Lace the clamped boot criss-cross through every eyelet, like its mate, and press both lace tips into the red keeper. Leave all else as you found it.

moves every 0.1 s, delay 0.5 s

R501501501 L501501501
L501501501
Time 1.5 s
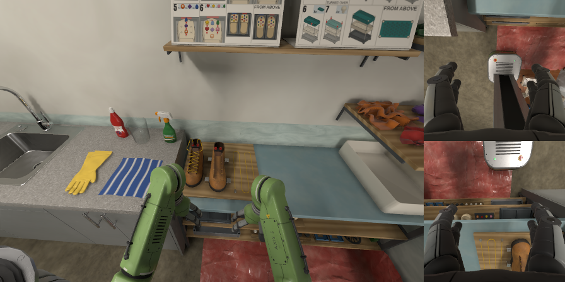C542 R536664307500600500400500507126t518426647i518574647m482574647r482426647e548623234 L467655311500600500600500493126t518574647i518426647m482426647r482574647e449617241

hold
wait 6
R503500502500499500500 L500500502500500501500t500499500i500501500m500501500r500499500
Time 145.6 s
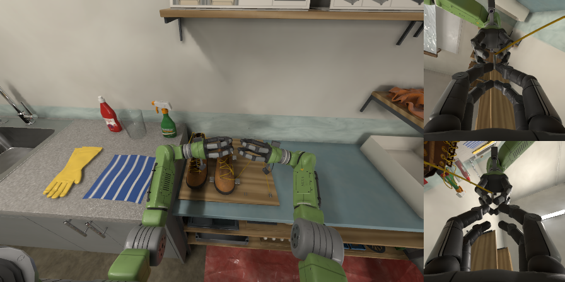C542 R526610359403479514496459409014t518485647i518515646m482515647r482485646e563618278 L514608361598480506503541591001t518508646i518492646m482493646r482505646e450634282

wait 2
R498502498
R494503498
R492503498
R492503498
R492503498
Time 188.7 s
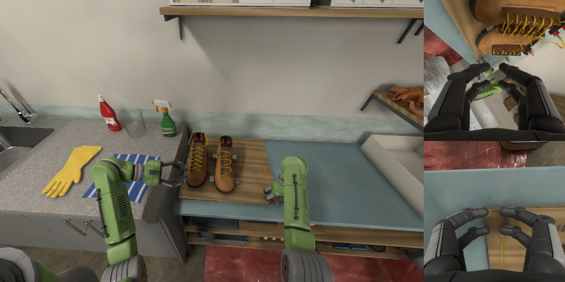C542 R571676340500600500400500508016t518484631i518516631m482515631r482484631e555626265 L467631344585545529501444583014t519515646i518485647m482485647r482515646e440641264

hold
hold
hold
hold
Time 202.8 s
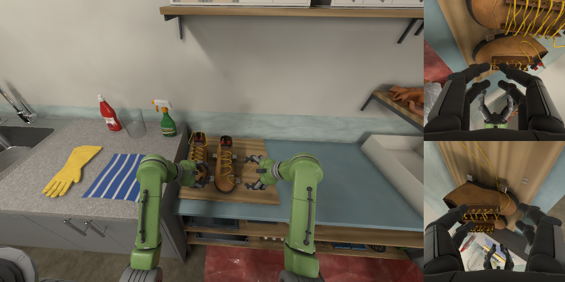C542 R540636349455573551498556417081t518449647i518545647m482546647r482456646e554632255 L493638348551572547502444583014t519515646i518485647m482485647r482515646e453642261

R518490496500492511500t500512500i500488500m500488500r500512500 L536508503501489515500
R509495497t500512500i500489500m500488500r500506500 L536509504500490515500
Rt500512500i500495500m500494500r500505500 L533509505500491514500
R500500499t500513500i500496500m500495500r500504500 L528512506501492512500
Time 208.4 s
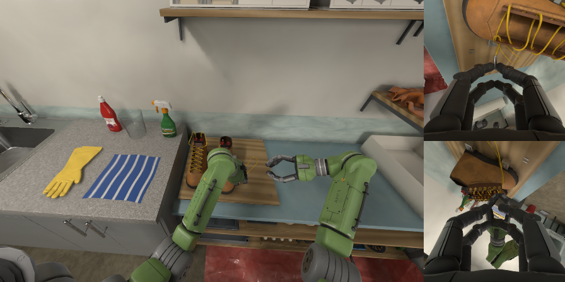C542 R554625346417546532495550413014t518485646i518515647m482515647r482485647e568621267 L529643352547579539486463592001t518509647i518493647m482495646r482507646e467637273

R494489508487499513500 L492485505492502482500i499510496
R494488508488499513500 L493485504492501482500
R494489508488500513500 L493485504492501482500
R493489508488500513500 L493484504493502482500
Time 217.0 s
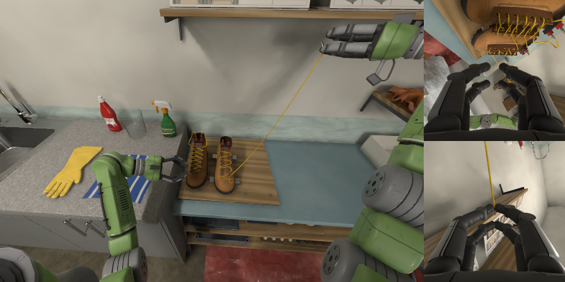C542 R577518370431513571430467437000t518492647i518508647m482505646r482495646e588565283 L467630348585545528503444583014t518515647i518485647m482485646r482515647e438642269

R508491500
R508491500
R507492500500501500500
R505494499
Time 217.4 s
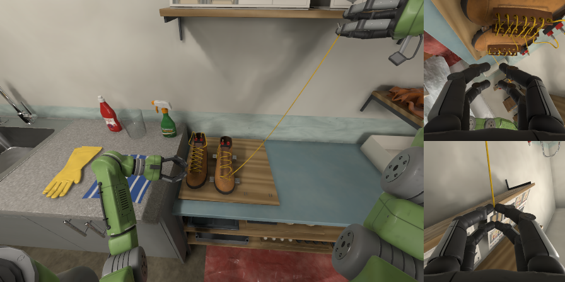C542 R582510371435516574426469441000t518492647i518508647m482505646r482495646e590556284 L467630348585545528503444583014t518515647i518485647m482485646r482515647e438642269

R502498498501501500500
hold
hold
hold
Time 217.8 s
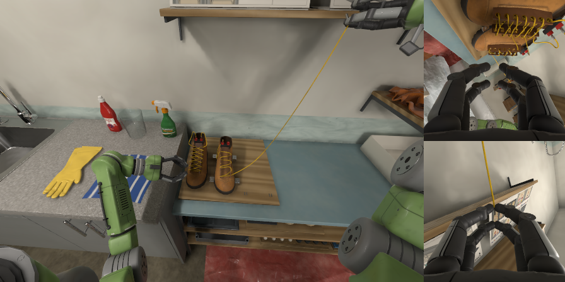C542 R585506371436517575424469443000t518492647i518508647m482505646r482495646e592551284 L467630348585545528503444583014t518515647i518485647m482485646r482515647e438642269

hold
hold
R503501499
hold
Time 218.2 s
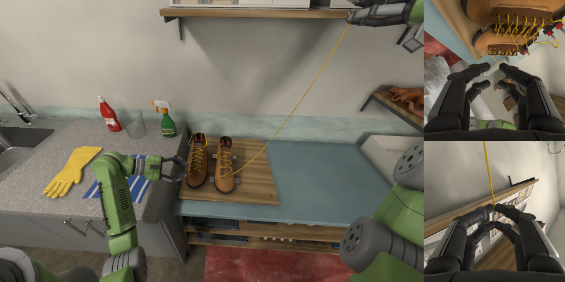C542 R585505371437517576424469443000t518492647i518508647m482505646r482495646e592552284 L467630348585545528503444583014t518515647i518485647m482485646r482515647e438642269

hold
R502500498
hold
hold
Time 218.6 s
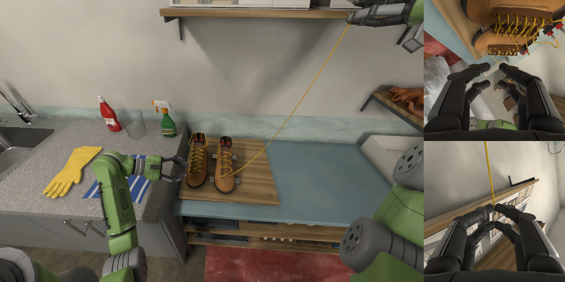C542 R585505371437517576424469443000t518492647i518508647m482505646r482495646e592552284 L467630348585545528503444583014t518515647i518485647m482485646r482515647e438642269

hold
hold
hold
hold
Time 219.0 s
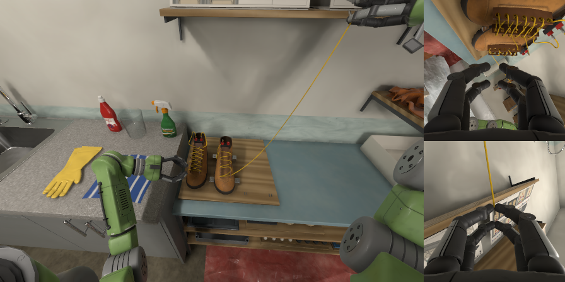C542 R586505371437517576424469443000t518492647i518508647m482505646r482495646e592551284 L467630348585545528503444583014t518515647i518485647m482485646r482515647e438642269

hold
hold
hold
hold
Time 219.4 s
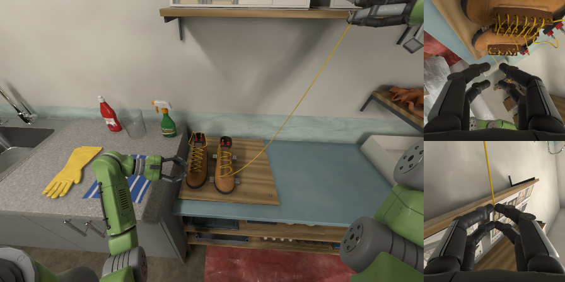C542 R586505371437517576424469443000t518492647i518508647m482505646r482495646e592551284 L467630348585545528503444583014t518515647i518485647m482485646r482515647e438642269

R497511499500499497500
R492524500501498495500t500513494i500480490m500482491r500518491
R488537502501497493500t500512495i500481491m500484492r500517492
R486546502502495490500t500511495i500482492r500516492
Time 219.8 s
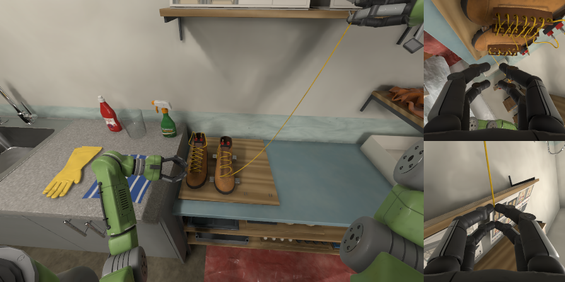C542 R586505371437517576424469443000t518492647i518508647m482505646r482495646e592551284 L467630348585545528503444583014t518515647i518485647m482485646r482515647e438642269

R484551502502495489500i500483492m500485493r500515492
R483552502502495489500r500515493
R482551501501494489500t500510495m500486493r500514493
R482551501501494489500i500484492
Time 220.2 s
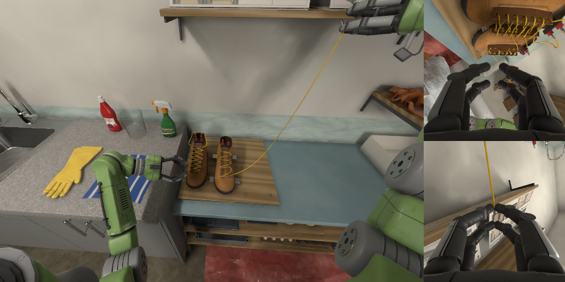C542 R582515372436520575423475441000t518492647i518508647m482506646r482495646e590559284 L467630348585545528503444583014t518515647i518485647m482485646r482515647e438642269

R483552502501494489500
R483552503502495489500
R483552502502495489500
R483551502501495489500
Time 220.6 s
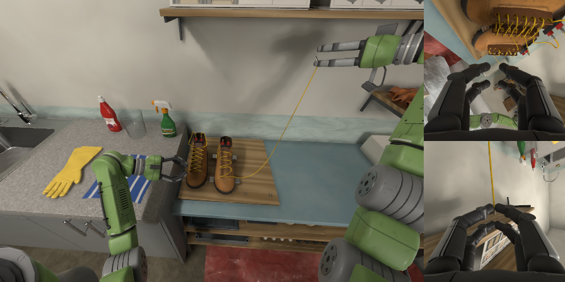C542 R574537373435528571425489435000t518492647i518508647m482506646r482495646e585574285 L467630348585545528503444583014t518515647i518485647m482485646r482515647e438642269

R483551502501495489500
R482551502502495489500
R482552502502494489500
R482552502502495489500
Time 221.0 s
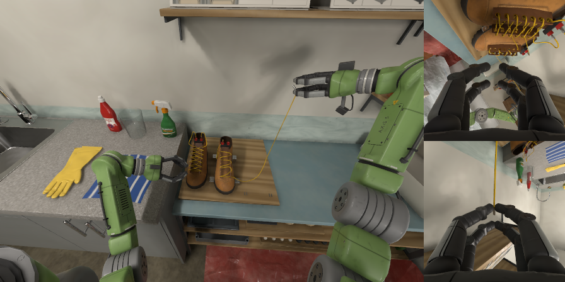C542 R566559374436537567429503430000t518492647i518508647m482506646r482495646e578589284 L467630348585545528503444583014t518515647i518485647m482485646r482515647e438642269

R482552502502495489500
R483551502501495490500
R483551502501495490500
R482551502502495489500e482521491
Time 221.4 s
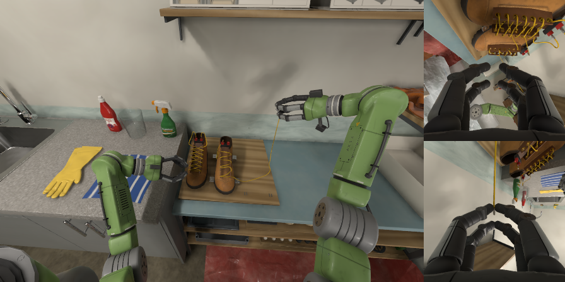C542 R557584376438547563437518424000t518492647i518508647m482506646r482495646e572601282 L467630348585545528503444583014t518515647i518485647m482485646r482515647e438642269

R480550499502495488500
R479548496502495487500
R476543491503494486500
R473539486503493485500
